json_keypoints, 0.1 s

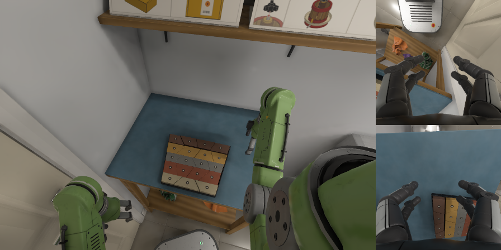R 391 -390 119, 1 1 -100, -87 50 0, 79, tips 19 -48 146, 18 48 146, -18 48 146, -18 -48 146. L 275 191 70, 0 0 -100, 0 100 0, 58, tips 19 37 146, 18 -37 147, -18 -36 146, -18 37 147. Base. Camera 103 -22 729, 60 -17 -79, -28 -96 0
{"right": {"points": [390.5, -390.4, 239.2, 434.4, -414.5, 119.4, 348.5, -364.8, 119.0], "thumb": [18.6, -47.5, 146.4], "index": [18.4, 47.8, 146.0], "middle": [-18.4, 47.5, 146.2], "ring": [-18.4, -47.7, 146.4]}, "left": {"points": [275.4, 191.5, 189.6, 275.1, 229.8, 69.5, 275.0, 152.2, 69.8], "thumb": [18.6, 37.0, 146.4], "index": [18.4, -36.6, 146.6], "middle": [-18.4, -36.5, 146.4], "ring": [-18.4, 36.7, 146.7]}, "base": [0.0, 0.0, 0.000]}

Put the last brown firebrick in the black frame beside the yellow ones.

{"right": {"points": [389.0, -395.1, 240.2, 432.4, -419.9, 120.2, 346.0, -369.9, 120.1], "thumb": [18.6, -47.5, 146.3], "index": [18.4, 48.1, 146.0], "middle": [-18.4, 47.9, 146.2], "ring": [-18.4, -48.1, 146.2]}, "left": {"points": [275.8, 191.5, 189.6, 275.3, 230.1, 69.4, 275.3, 152.0, 69.7], "thumb": [18.6, 36.6, 146.3], "index": [18.4, -36.1, 146.7], "middle": [-18.4, -36.8, 146.5], "ring": [-18.4, 37.0, 146.7]}}
